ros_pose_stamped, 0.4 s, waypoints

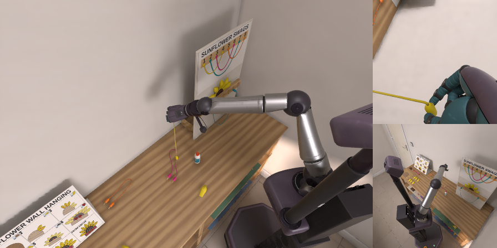R 495 559 1232, 66 13 -74, -19 98 0, 4, tips 14 33 124, 16 61 125, 6 44 68, -10 41 60, -21 40 55. Base. Camera -227 632 2096, 60 -12 -79, -20 -98 -1
pose: {position: {x: 0.4953, y: 0.5594, z: 1.2320}, orientation: {x: -0.090, y: 0.928, z: 0.036, w: 0.360}}
gripper: {position: 0.0043}
thumb: {thumb_x: 0.0144, thumb_y: 0.0331, thumb_z: 0.1236}
index: {index_x: 0.0161, index_y: 0.0609, index_z: 0.1252}
middle: {middle_x: 0.0060, middle_y: 0.0439, middle_z: 0.0677}
ring: {ring_x: -0.0098, ring_y: 0.0413, ring_z: 0.0603}
little: {little_x: -0.0211, little_y: 0.0401, little_z: 0.0548}
base: {forward: 0.0000, left: 0.0000, turn_left: 0.000}

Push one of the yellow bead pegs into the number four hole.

pose: {position: {x: 0.4952, y: 0.5593, z: 1.2316}, orientation: {x: -0.088, y: 0.928, z: 0.035, w: 0.360}}
gripper: {position: 0.0005}
thumb: {thumb_x: 0.0140, thumb_y: 0.0356, thumb_z: 0.1230}
index: {index_x: 0.0160, index_y: 0.0590, index_z: 0.1245}
middle: {middle_x: 0.0064, middle_y: 0.0440, middle_z: 0.0675}
ring: {ring_x: -0.0100, ring_y: 0.0417, ring_z: 0.0587}
little: {little_x: -0.0212, little_y: 0.0406, little_z: 0.0533}
base: {forward: 0.0001, left: 0.0001, turn_left: 0.001}
